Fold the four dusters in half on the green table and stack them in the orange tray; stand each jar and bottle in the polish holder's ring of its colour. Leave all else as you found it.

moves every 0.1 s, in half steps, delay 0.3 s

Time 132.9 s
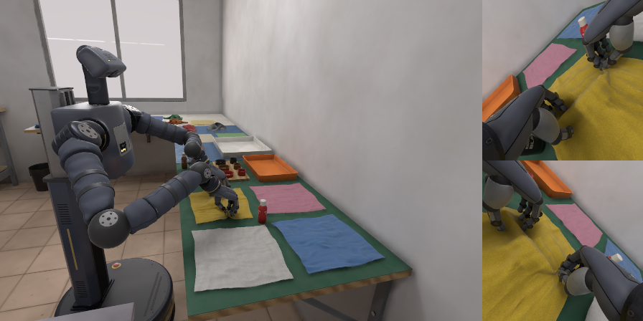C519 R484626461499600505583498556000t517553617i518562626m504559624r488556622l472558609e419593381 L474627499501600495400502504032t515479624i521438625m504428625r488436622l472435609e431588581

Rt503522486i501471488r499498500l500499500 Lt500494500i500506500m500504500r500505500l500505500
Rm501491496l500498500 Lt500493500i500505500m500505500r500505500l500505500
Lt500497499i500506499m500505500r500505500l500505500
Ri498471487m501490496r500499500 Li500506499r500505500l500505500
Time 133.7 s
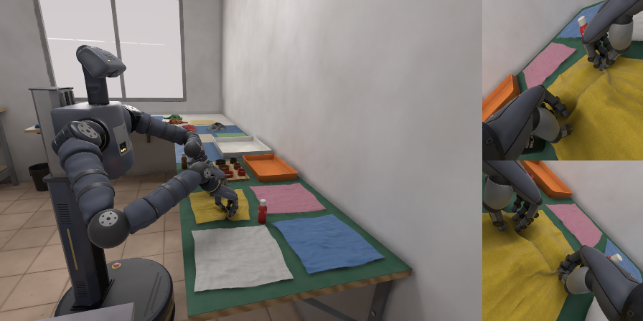C519 R484626461499600505583498556000t520553618i523562627m504557624r487553622l472555609e419593381 L474627499501600495400501504018t515476624i521449625m504437625r488447622l472446609e431588581

Rr500499500 Lm500506499
Rt501524484m500490495 Lm500506500
Ri498470486r500499500l501499500 Lm500506499
Lm500503500
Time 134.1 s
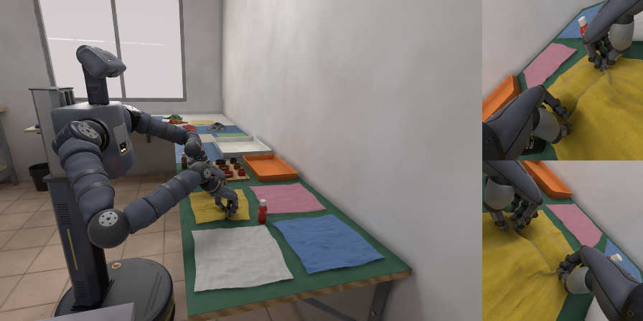C519 R484626461499600505583498556000t519553618i521561627m505556624r487552622l472554609e419593381 L474627499501600495400502504012t515475624i521453624m504443625r488453622l472451609e431588581

Lt501484497i500504498m500503498
Lt503468489i499513494m500507496
Lt505456479i498520489m501511494
Lt505460478i498522488m501510495
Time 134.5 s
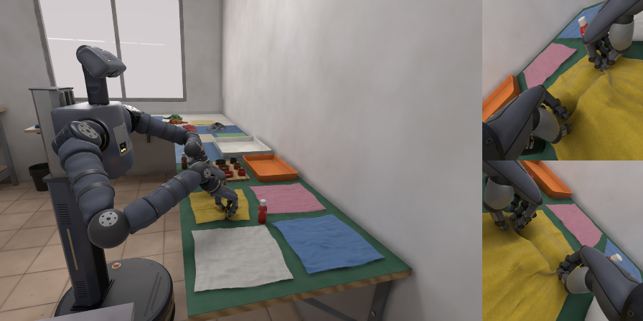C519 R485626461499600505583498556000t520553618i523561627m504555624r487552622l473553609e419593381 L474627499501600495400502504004t515469623i521454624m504446625r488453622l472451609e431588581

Lt506461479i499525487
Li498526486m500507497
Lt507463478m500508497
Lt507462478m500509497
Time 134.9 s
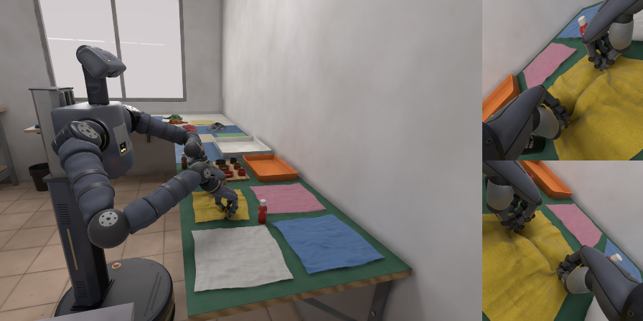C519 R485626461499600505583498556000t520553618i523561627m504555624r487552622l473553609e419593381 L474627499501600495400501504000t514462622i521451625m505452622r488453622l472451609e431588581

hold
hold
hold
hold
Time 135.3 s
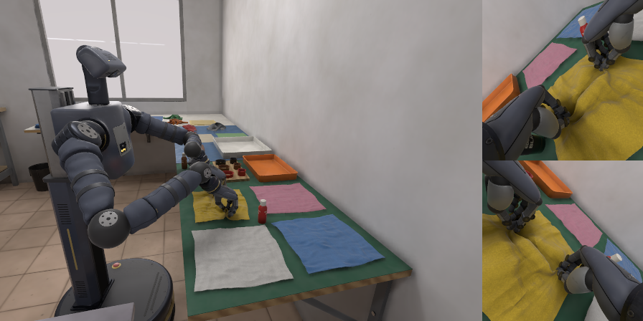C519 R485626461499600505583498556000t520553618i523561627m504555624r487552622l473553609e419593381 L474627499501600495400501504000t515462622i521451625m508452623r488453622l472451609e431588581

R500500500500500500500 L500496500
R498494500 L500490500
R500486500500500498500 L500484500502500498500
R500480500 L500480500
R500478500500500498500m501491496 L500478500500500498500
R500478500500500498500 L500478502500500498500
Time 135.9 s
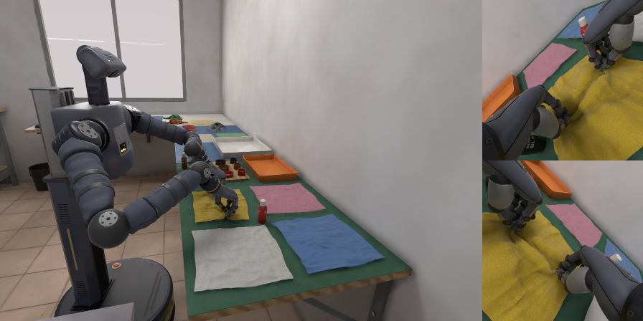C519 R484626461499600505583498556000t520553618i523561627m504555624r487552622l473553609e419593381 L474626499501600495400501504000t515462622i521451625m508452623r488453622l472451609e432587581

R500478500500500498500t501525484 L498478502500500498500
R500478500t501525483i496469486r500499500 L498478500500500498500
R498478500500500498500 L500478500
R498480500t501525483m500490495l500499500 L500480500502500498500
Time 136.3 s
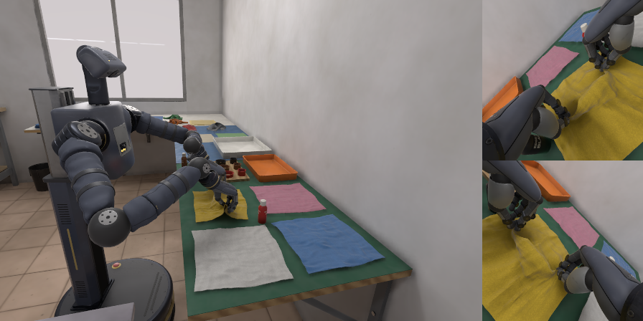C519 R484621461500600505583497556000t520553618i523561627m505555624r487552622l473553609e420591380 L474621499503600496400503504000t515462622i521451625m508452623r488453622l472451609e432585581

R500484498502500498500 L500484500
R500486498 L500488502500500498500
R500492500t501526482i496468485r500499500 L500492500
hold
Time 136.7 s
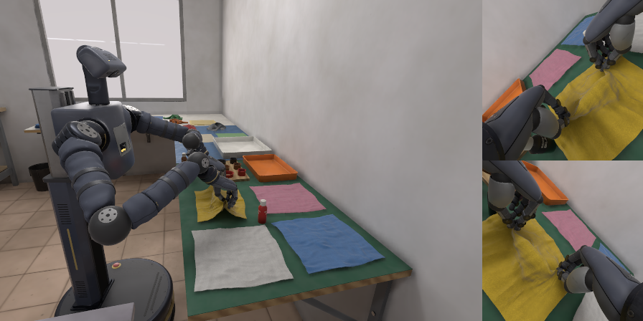C519 R484616461502600506583495556000t520553618i523561627m504554624r487551622l473553609e420590380 L474616499504600496400504504000t515462622i521451625m508452623r488453622l472451609e433584581

hold
hold
R500486500 L498486500
R500474500500500498500 L498474502500500498500
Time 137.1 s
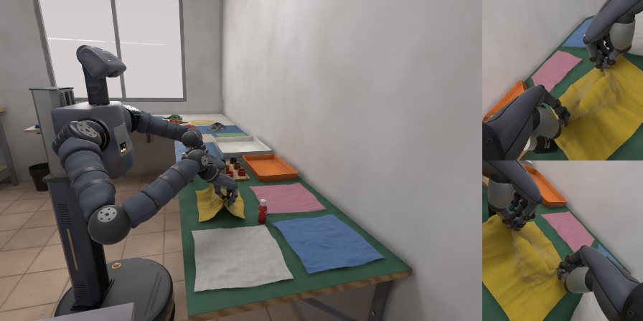C519 R484615461502600506583495556000t520553618i522562627m504554624r487550622l473552609e420590380 L474615499505600496400505504000t515462622i521451625m508452623r488453622l472451609e434583581

R500466500500500496500 L500466502500500496500e508476500
R500464500 L502464502
R504460500500500498500 L504462502502500498500
R506460502500500496500 L504460502502502496500
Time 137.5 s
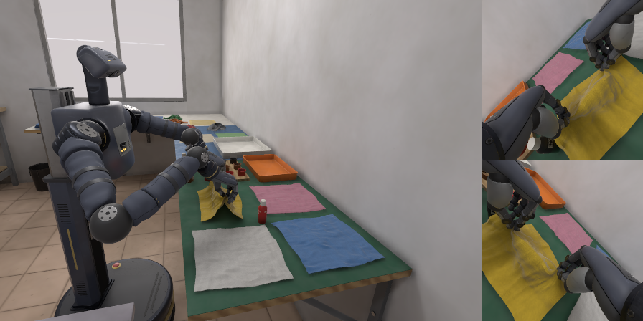C519 R485610461504600506583494556000t520553618i522562627m504554624r487550622l473552609e421588380 L474610499506600496400507504000t515462622i521451625m508452623r488453622l472451609e435580581

R506460502502500496500 L506460502
R506462502502500496500 L508462504500500496500
R512466503 L512466505502500496500
R520468503500500496500 L518468507502500496500
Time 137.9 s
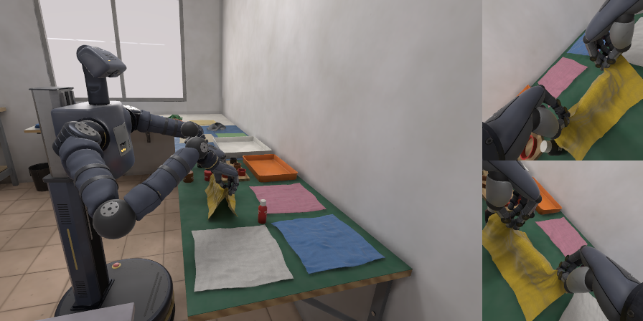C519 R486601461506600507583491555000t520553618i522562627m504554624r487550622l473552609e424585380 L475601500508600497400509504000t515462622i521451625m508452623r488453622l472451609e436576580

R532468508 L530470510500500496500
R539472512502500496500 L539472512500500496500
R545480514 L545478514
R549486513500500496500 L547486515502500498500
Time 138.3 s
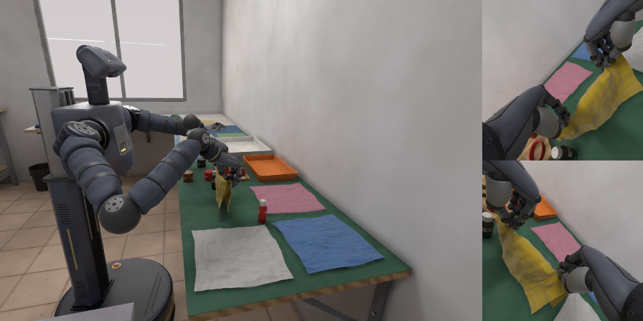C519 R491593462509599508582488555000t520553618i522562627m504554624r487550622l473552609e428583383 L480593502512599498401512504000t515462622i521451625m508452623r488453622l472451609e437572581

R547494513 L547492515e502484504
R543498512 L543496514500500498500
R541500512 L541500514
R541498512 L541500512
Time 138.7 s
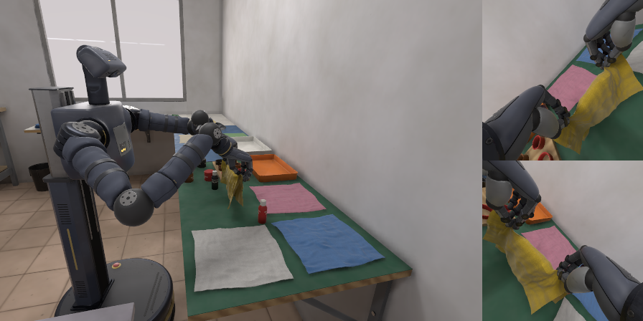C519 R502591465510599508582487556000t520553618i522562627m504554624r487550622l473552609e434582389 L491590505513599499401513505000t515462622i521451625m508452623r488453622l472451609e438569581

R539500512 L539500512
R540500510 L537500512
R536500510 L536500510
R532500510 L534498510
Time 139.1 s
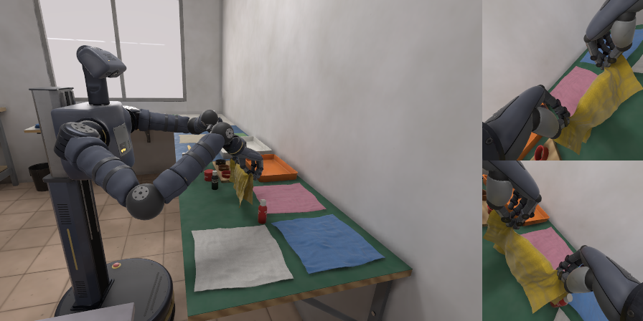C519 R510591468510599508582487556000t520553618i522562627m504554624r487550622l473552609e438581395 L499591507513599499401513505000t515462622i521451625m508452623r488453622l472451609e438568581

R530498508 L530498508
R524498507 L524498507
R512500505 L512500505
hold
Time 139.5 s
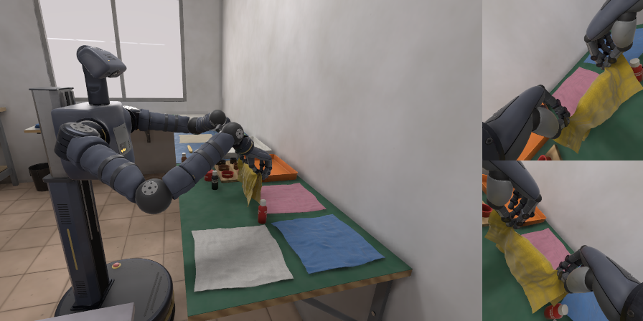C519 R518591470511599508582487556000t520553618i522562627m504554624r487550622l473552609e442579401 L507591510513599499401513505000t515462622i521451625m508452623r488453622l472451609e438568580

hold
hold
hold
hold
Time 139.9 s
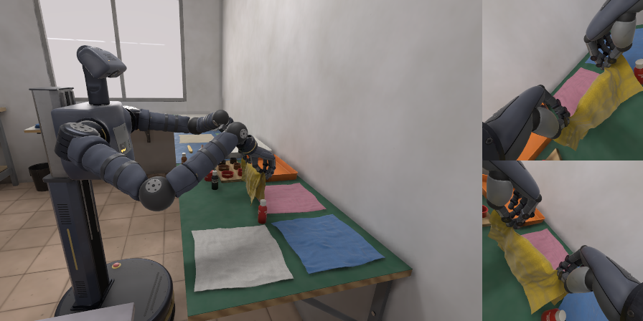C519 R519591471511599508582487556000t520553618i522562627m504554624r487550622l473552609e442579402 L508591510513599499401513505000t515462622i521451625m508452623r488453622l472451609e438568580

hold
hold
hold
hold
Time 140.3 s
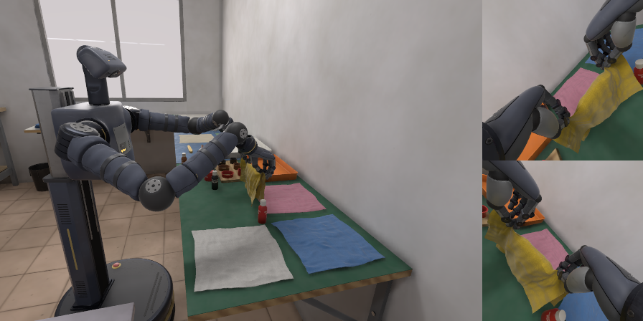C519 R519591471511599508582486556000t520553618i522562627m504554624r487550622l473552609e442579402 L508591510513599499401513505000t515462622i521451625m508452623r488453622l472451609e438568580

hold
hold
hold
hold
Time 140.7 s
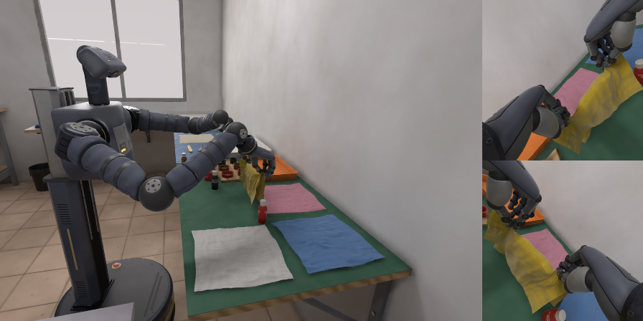C519 R519591471511599508582486556000t520553618i522562627m504554624r487550622l473552609e442579402 L508591510513599499401513505000t515462622i521451625m508452623r488453622l472451609e438568580

hold
hold
hold
hold
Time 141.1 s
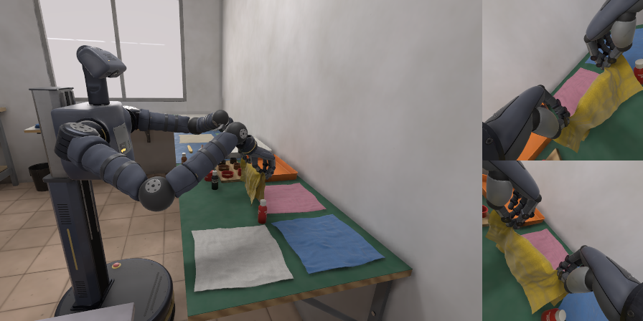C519 R519591471511599508582486556000t520553618i522562627m504554624r487550622l473552609e442579402 L508591510513599499401513505000t515462622i521451625m508452623r488453622l472451609e438568580

R498508498 L498508500500500498500
R496516498500500498500 L494516498
R492520498500500496500 L492520498500500498500
R490520497502500496500 L490520497502500496500
R488520495 L488520495502500496500
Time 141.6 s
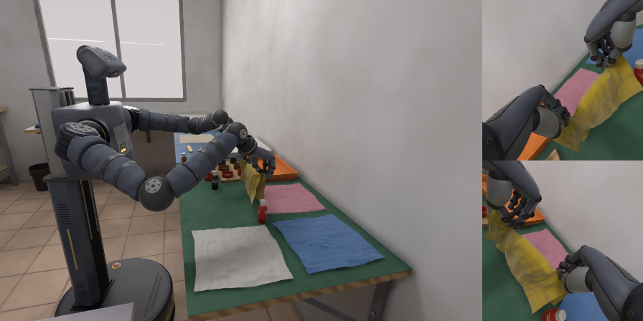C519 R519592470511599508582486556000t520553618i522562627m504554624r487550622l473552609e442580401 L508592510514599499401514505000t515462622i521451625m508452623r488453622l472451609e438569580

R484520495500500498500e485508481 L486518495500500496500
R482518493500502496500 L480518493500500496500
R476516493 L476518493
R472514490502500498500 L472514492502500498500e496506508
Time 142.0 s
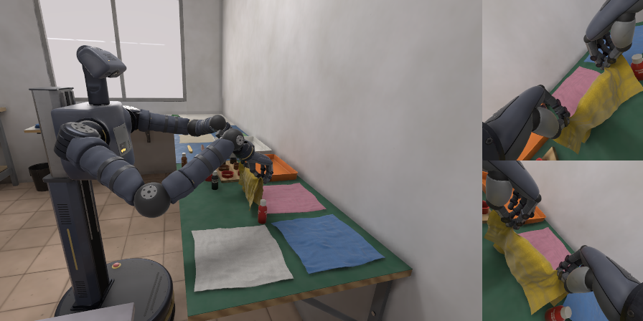C519 R517596470513599509582484555000t520553618i522562627m504554624r487550622l473552609e439583398 L506596509516599499401516505000t515462622i521451625m508452623r488453622l472451609e437572581

R470514490502498496500 L470514492e496506508
R468514490 L468514490500500498500e496508504
R466516490500500498500 L466516490500500496500
R468518490500500498500 L468518492
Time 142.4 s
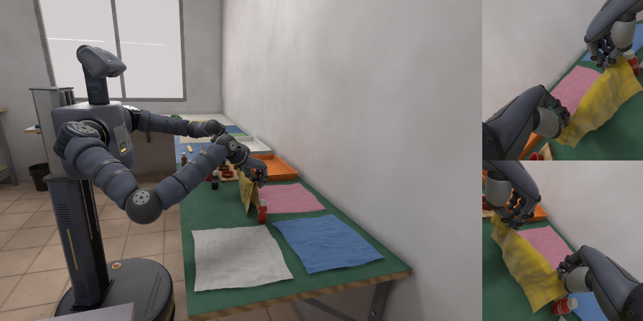C519 R511600468516598510581481555000t520553618i522562627m504554624r487550622l473552609e434586393 L500600507519598500402519505000t515462622i521451625m508452623r488453622l472451609e436574582

R470520490500500498500 L470522492502500498500
R472522492500500498500 L472524490502500498500
R472524490500500498500 L472524490
R472524492500500498500 L472522492500500498500
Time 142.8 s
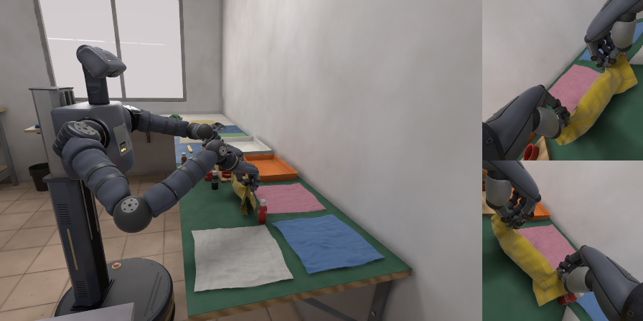C519 R504604466518598510581479555000t520553618i522562627m504554624r487550622l473552609e428589387 L494604506521598500402521505000t515462622i521451625m508452623r488453622l472451609e435577583

R472524492502500498500 L472524492500500498500
R474524493502500498500 L474524493502500498500
R476526491500500498500 L474524491502500498500
R476524493500500498500 L476526493500500498500
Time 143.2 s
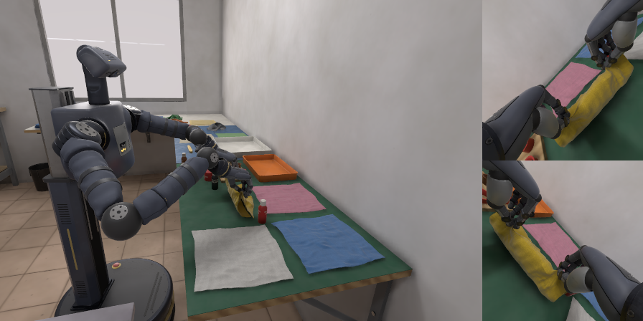C519 R498609464520597511581478555000t520553618i522562627m504554624r487550622l473552609e423591383 L487609504522597501403522505000t515462622i521451625m508452623r488453622l472451609e434581582

R476524493500500498500 L476524495500500498500e496510502
R478524495 L478524497500500498500
R480524495 L480522495
R482522495 L480524495
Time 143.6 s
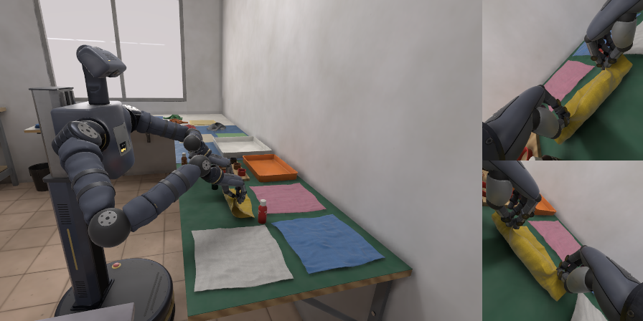C519 R493615462521597511580476555000t520553618i522562627m504554624r487550622l473552609e417593379 L482615502524597501403524505000t515462622i521451625m508452623r488453622l472451609e433584582

R484522495 L484522495
R486520495 L486520495
R486518497 L486518497
R488516497 L488516497
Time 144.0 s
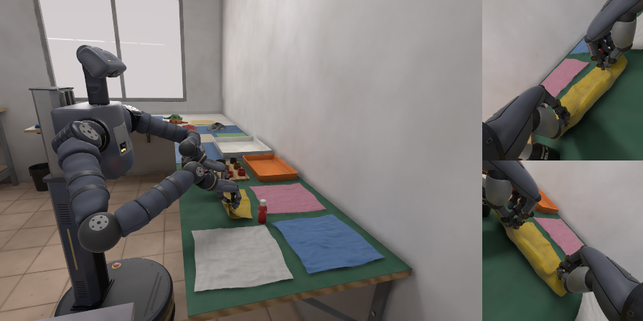C519 R489620461522597511580476555000t520553618i522562627m504554624r487550622l473552609e413594377 L478620501524597501403524505000t515461622i521451625m508452623r488453622l472451609e431587582

R490514497 L490514497
R494508498 L494508500
R498504500
hold
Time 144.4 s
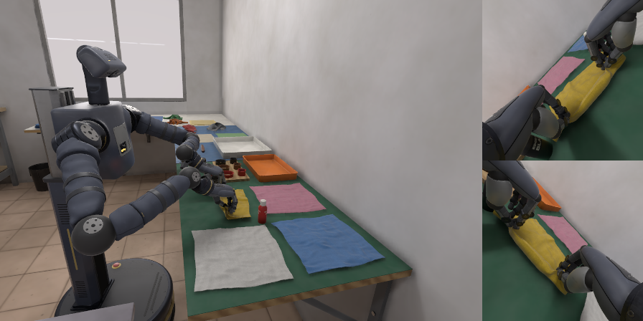C519 R486624460522597511580476555000t520553618i522561627m504554624r487550622l473552609e410595376 L475624500524597501403524505000t515462622i521451625m508452623r488453622l472451609e430590581

hold
R498504500500500502500t501526483 L498506500500500502500t506463479i496526486
R496506498498500504500t499517490i497474489m501494497r500502500l500502500 L496508498500500504500t504470486i497518490m497505497r500498500l500498500
R496506498498500504500t497499501i498486495m500499500r500506500l500505500 L496506498500500504500t502487497i499501499m497497501r500493500l500494500
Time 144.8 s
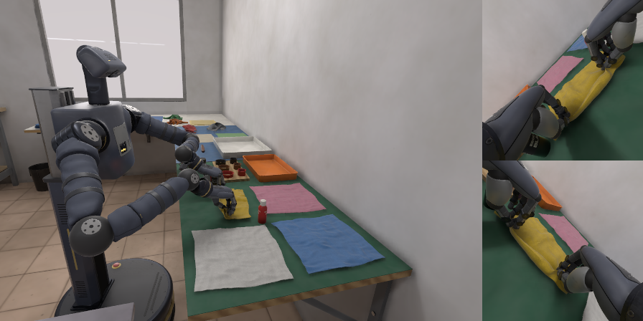C519 R486625460522597511580476555000t520553618i522561627m504554624r487550622l473552609e410595376 L475624500524597501403524505000t515462622i521451625m508452623r488453622l472451609e430590581

R498504500500500504500t495483505i498496498m500505501r500508500 L498502500498500504500t500501501i499493500m497492502r500489501l500491500
R498502500t495479506i498498498m500506501r500509500l499508500 L498502500t500507502i499490500m499490502r500491500l500489500
Rt495479505i499497497m500506501r500505500l500506500 L498500500500500502500t500507502i499493499l500494500
Rt497484502i500503498m500506500r500506500l500507500 Lt500510501i499491499m500492500r500493499l500493500
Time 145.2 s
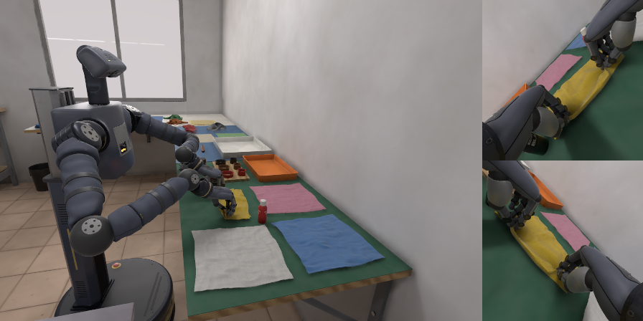C519 R485626460519598511581478555000t519551620i522562627m504555625r487555622l473556609e410595376 L474626499521598501402521505000t515459623i522446626m504447625r488447622l472446609e430591581

R498498500500500502500t499494500i500504500l500505500 Lt500504501i500496500m500497500r500495500
Rt500495500i500507501m500505500r500506500l500506500 Lt500506500i500494501m500494500r500492500l500493500
Rt501497500m500504500r500505500l500505500 L500498500i500497501m500496500
R500498500t501496500i500506500m500505500r500506500l500506500 L500496500500500502500t500506500i500495500m500494500r500494500l500494500
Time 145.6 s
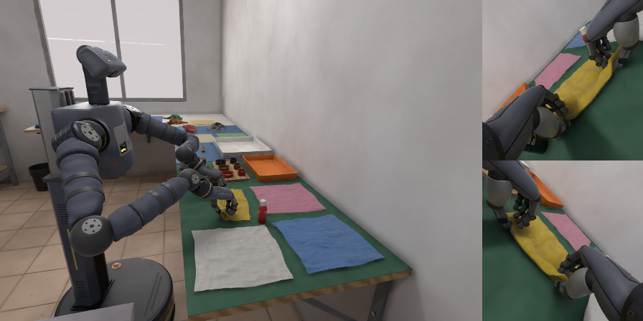C519 R485626460518598511581479555018t514529624i521561624m504562625r487562622l472564609e411595376 L474626499521598501402521505016t515469625i521437625m504438625r488438622l472437609e430591581

R502494500498500502500i500504500m500504500 L500494500t500502500i500498500m500498500r500498500l501498500
R502488500t500495500i500505500m500505500r500505500l500505500 L500488500498500502500t500506500i500494500m500495500r500495500l501494500
R502480502500500502500 L500482500498500502500t500503500i500498500m500498500r500498500l500497500e506486502
R500474500500500504500t500495500i500505500m500505500r500505500l500505500 L502474502500500504500t500506500i500494500m500494500r500494500l500493500
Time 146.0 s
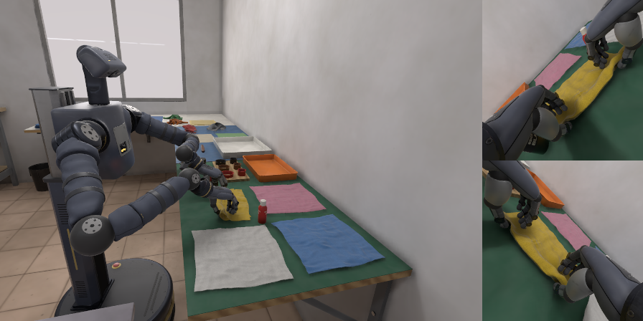C519 R485625460517598510581481555028t515525624i521568625m504568625r487569622l472571609e411595376 L474625499520598500402519505027t515474625i521432626m504433625r488432622l472430609e430590581

R502470500 L502470502t500502500i500498500m500498500r500498500l500498500
R504468500498500504500t500495500i500505500m500505500r500505500l500505500 L502468500500500504500t500506500i500494500m500494500r500494500l500494500
R504466502 L504466500t500502500i500498500m500498500r500498500l500498500
R506460504500500504500t500495500i500504500m500504500r500504500l500504500 L508462502498500504500t501506500i500495500m500494500r500494500l500495500
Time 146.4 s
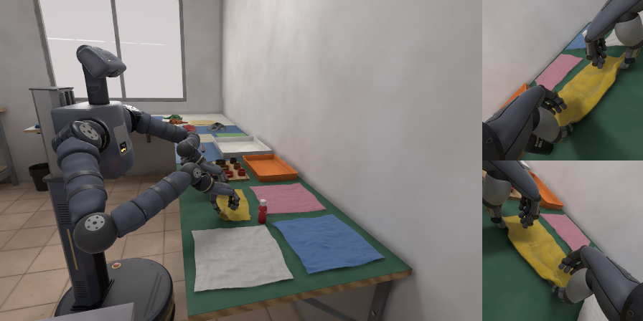C519 R485619460515598509582483555038t515520624i521573625m504574625r487574622l472576609e413593377 L474619500517598500402517505036t515479625i521427626m504428625r488427622l473425609e432587581

R508454504500500504500i500503500m500503500r500503500l500503500 L508458502498500506500t501502500i500498500m500498500r500498500l500498500
R512452505498500504500t500496500i500504500m500504500r500504500l500504500 L512452505t500505500i500495500m500495500r500495500l500495500
R514454507498500506500t500497500i500504500r500504500l500504500 L514452505500500504500t500503500i500498500m500498500r500498500l500498500e512470501
R514454509500500506500t500497500m500503500 L516454505500500506500t500504500i500496500m500496500r500496500l500496500e512468501
